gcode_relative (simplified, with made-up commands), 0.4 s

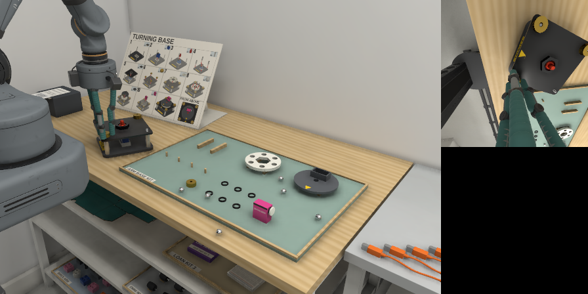R 394 247 880, 0 0 -100, 78 63 0, 23. Camera -171 -648 1319, 69 58 -43, 64 -77 1

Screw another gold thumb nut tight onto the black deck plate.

G91 G1 X0.1 Y-0.1 Z-2.0 A0.2 B0.2 C-5.5 S0.2
